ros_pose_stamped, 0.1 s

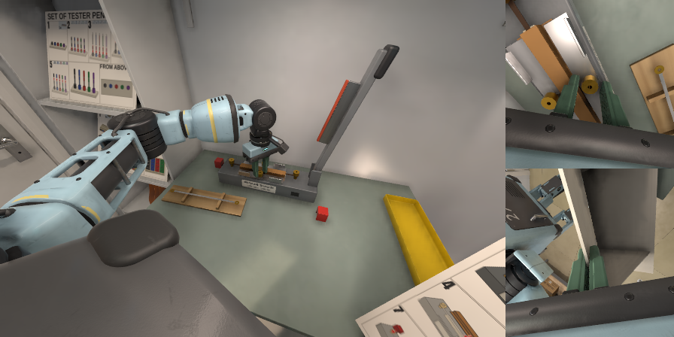R 352 -311 281, -41 28 -87, 72 -49 -50, 3. L 567 310 89, 1 -1 -100, -94 33 -2, 29. Base. Head 37 39. Camera 174 51 483, 62 46 -63, 60 -80 0
right_pose: {position: {x: 0.3525, y: -0.3114, z: 0.2811}, orientation: {x: -0.854, y: -0.452, z: 0.121, w: 0.228}}
right_gripper: {position: 0.0027}
left_pose: {position: {x: 0.5670, y: 0.3103, z: 0.0889}, orientation: {x: -0.578, y: 0.816, z: -0.008, w: 0.001}}
left_gripper: {position: 0.0294}
base: {forward: 0.0000, left: 0.0000, turn_left: 0.000}
head: {pan: 0.641, tilt: 0.681}

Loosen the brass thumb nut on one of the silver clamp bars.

right_pose: {position: {x: 0.3525, y: -0.3113, z: 0.2820}, orientation: {x: -0.853, y: -0.452, z: 0.123, w: 0.230}}
right_gripper: {position: 0.0003}
left_pose: {position: {x: 0.5668, y: 0.3104, z: 0.0886}, orientation: {x: -0.368, y: 0.930, z: -0.008, w: 0.004}}
base: {forward: -0.0002, left: 0.0000, turn_left: 0.000}
head: {pan: 0.640, tilt: 0.680}
